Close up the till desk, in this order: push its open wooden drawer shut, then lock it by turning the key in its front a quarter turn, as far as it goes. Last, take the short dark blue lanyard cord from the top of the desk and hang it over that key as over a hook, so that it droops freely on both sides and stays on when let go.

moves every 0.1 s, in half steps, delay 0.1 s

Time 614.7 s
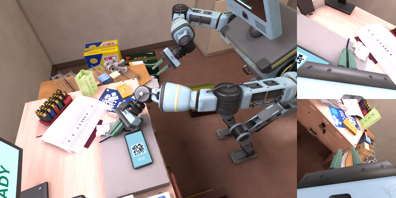C547 R494671456420550468441429538028e537639551 L447674362432557454444500583004e560639372

hold
hold
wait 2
L498502500
L496500499
L495502497
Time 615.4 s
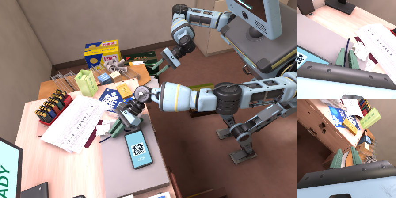C547 R494671456420550468441429538028e537639551 L447674362432557454444500583014e560639373

L497506497
L498506500
hold
hold
hold
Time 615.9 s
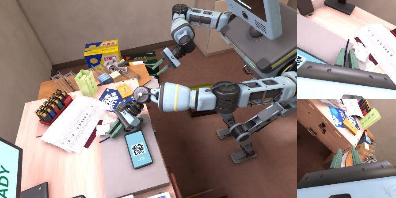C547 R494671456420550468441429538028e537639551 L446674362432557454444500583014e560640375

L500506500502500500486
hold
hold
L500506500
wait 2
L505478503496506499500
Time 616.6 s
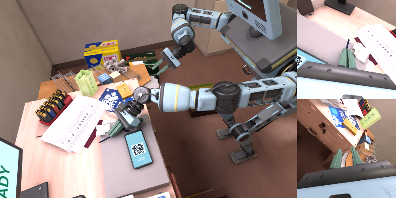C547 R494671456420550468441429538028e537639551 L446674362432557454444500583003e560640374

L515450508491512502500
L526428511486520507500e526442420
L533428518482526508500
L540446529477534509500
L548470539473540510500
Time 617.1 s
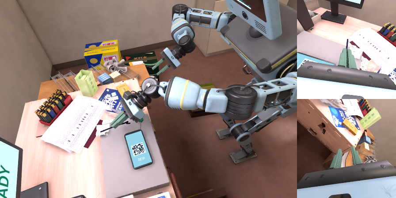C547 R494671456420550468441429538028e537639551 L452660365422548460458508591003e565630359

L555488545468544511500
L558496549468546513500
L559504552468546513500
L559504554466548512500
L561504554466548512500
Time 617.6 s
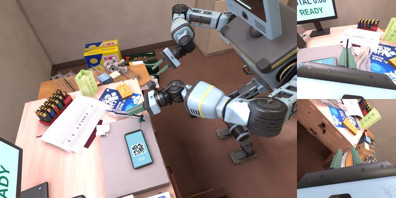C547 R494671456420550468441429538028e537639551 L467658378406530484495534594003e577625340

L563504555466548512500
L563506555466548512500e538498462
L563508555466548514500e538500464
L561514552466548514500
L556524547466548512500
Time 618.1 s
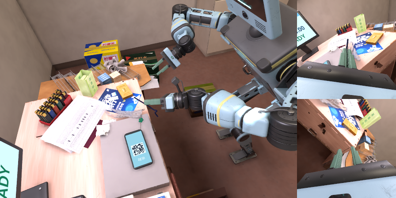C547 R494671456420550468441429538028e537639551 L485659392404519520527563573003e588625328

L548540541466548512500
L539560532466548512500
L522580518470544511500
L504598501475538510500
L494604492477530509500
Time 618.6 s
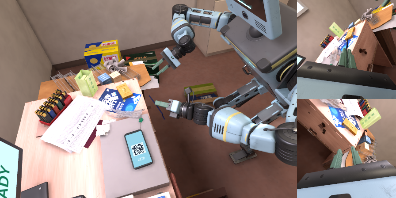C547 R494671456420550468441429538028e537639551 L495674401418520553543583535003e594636322

L488594489482524506500
L488582489484520504500
L491574487486516505500
L492562490491514504500
L495536495495508503500
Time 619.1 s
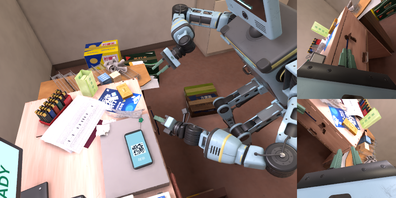C547 R494671456420550468441429538028e537639551 L492698398429525566543589513003e597666323

hold
hold
hold
hold
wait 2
L494502525
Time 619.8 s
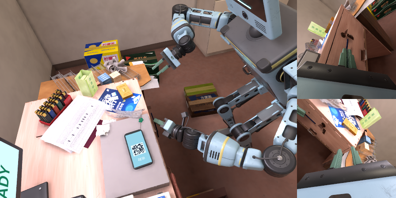C547 R494671456420550468441429538028e537639551 L492700398430525567542590511003e598672325

L487504550
L483502562
L482496557
L485486544
L490474524
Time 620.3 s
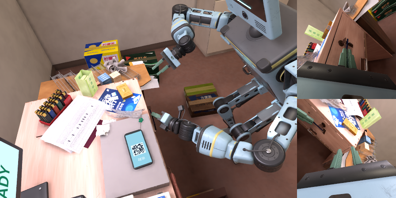C547 R494671456420550468441429538028e537639551 L488700409430525567542590511003e589669330

L495464513
L497462512
L496476524
L494492533
L494502523
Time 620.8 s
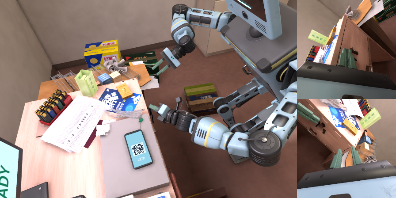C547 R494671456420550468441429538028e537639551 L487693415430525567542590511003e584658332

L496502507
hold
L500500500
hold
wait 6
L503476495
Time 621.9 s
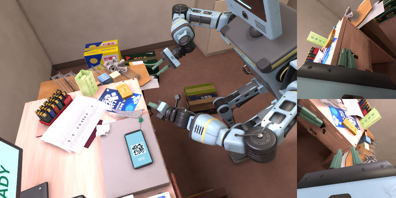C547 R494671456420550468441429538028e537639551 L486693418430525567542590511003e582657334

L507450489
L507440489
L505450497500500498500
L499476514501500494500
L492504531503500488500
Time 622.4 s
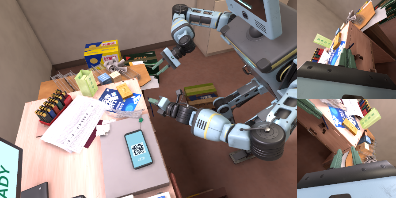C547 R494671456420550468441429538028e537639551 L487682416430525567543590511003e582645331

L491530537504500484500
L492546533504500484500
L493550521504500484500
L493544511503500486500
L497532503502500492500
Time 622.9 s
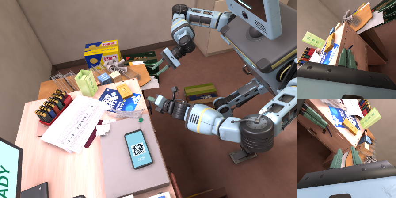C547 R494671456420550468441429538028e537639551 L485689424434532568554583514003e576646338

L500522500
L500514500
L500510500
hold
hold
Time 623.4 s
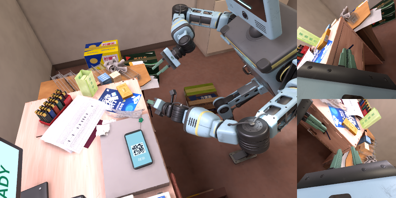C547 R494671456420550468441429538028e537639551 L485695425435534568557581514003e576650339

hold
hold
L499498498
L499498496
hold
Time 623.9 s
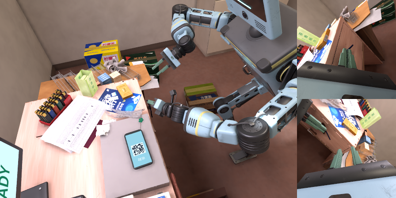C547 R494671456420550468441429538028e537639551 L485695424435534568557581514003e576650339

hold
L500500500
hold
hold
hold
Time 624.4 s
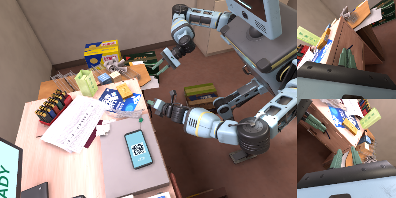C547 R494671456420550468441429538028e537639551 L485695424435534568557581514003e576651339

hold
hold
hold
L500500500500500500513
hold
hold
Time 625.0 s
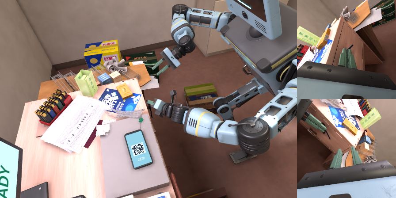C547 R494671456420550468441429538028e537639551 L485695424435534568557581514010e576651339

hold
hold
hold
L506494501500500498500
L518482502501500496500
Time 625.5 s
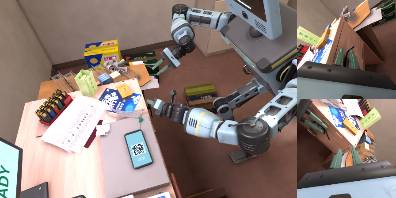C547 R494671456420550468441429538028e537639551 L485695424435534568557581514016e576651339

L532472498501500496500
L541466492501500496500
L547462477501500496500
L554458456
L558458442
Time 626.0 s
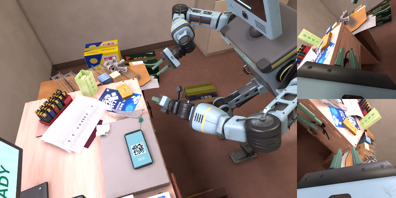C547 R494671456420550468441429538028e537639551 L493688422436535568559579515016e580638334

L559458438
L552462447
L539470460
L525482475
hold
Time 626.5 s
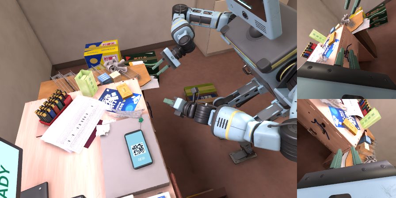C547 R494671456420550468441429538028e537639551 L508677407436535568560579515016e596630321

L500500498
L498500500
hold
hold
hold
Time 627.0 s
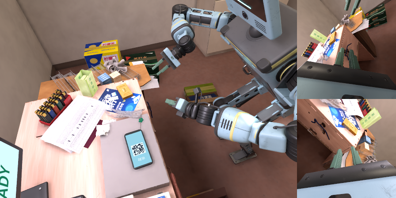C547 R494671456420550468441429538028e537639551 L509676406436535568560579515016e598630320

hold
hold
hold
hold
hold
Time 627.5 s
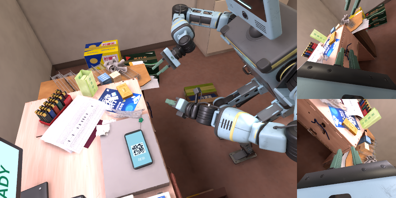C547 R494671456420550468441429538028e537639551 L509676406436535568560579515016e598630320

done
